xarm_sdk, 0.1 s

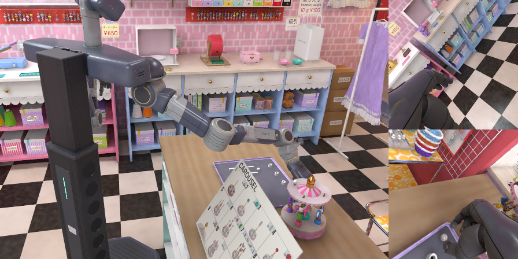R 361 -750 40, 0 0 -100, -26 -97 0, 15, tips 14 26 125, 15 68 125, 7 44 74, -9 41 66, -21 39 59. L 411 368 218, 0 0 -100, -92 -39 1, 96, tips 15 12 123, 21 -106 124, 4 -106 125, -13 -107 122, -28 -104 102. Base. Camera -817 -964 858, 76 47 -44, 54 -84 3
right.set_servo_cartesian([361.0, -750.4, 40.0, 179.9, 0.1, -15.1])
right.set_gripper_position(130)
right.move_thumb(14.2, 26.1, 124.8)
right.move_index(15.0, 67.8, 125.2)
right.move_middle(6.6, 43.8, 74.4)
right.move_ring(-9.5, 40.7, 65.6)
right.move_little(-21.4, 39.3, 59.2)
left.set_servo_cartesian([410.5, 368.1, 218.4, 179.7, -0.1, -66.9])
left.set_gripper_position(850)
left.move_thumb(15.0, 12.0, 123.1)
left.move_index(21.1, -105.7, 124.2)
left.move_middle(4.0, -106.2, 125.3)
left.move_ring(-12.6, -106.9, 121.5)
left.move_little(-28.2, -104.4, 102.2)
base.move(0.0, 0.0, 0.0)

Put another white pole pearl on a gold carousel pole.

right.set_servo_cartesian([361.5, -750.5, 34.8, 179.9, 0.2, -15.1])
right.move_thumb(14.4, 25.9, 124.8)
right.move_index(14.7, 66.8, 125.2)
right.move_middle(6.5, 43.9, 74.6)
right.move_ring(-9.5, 40.7, 65.8)
right.move_little(-21.1, 39.1, 58.9)
left.set_servo_cartesian([410.4, 368.1, 218.5, 179.8, -0.1, -66.9])
base.move(-0.1, -0.1, 0.0)
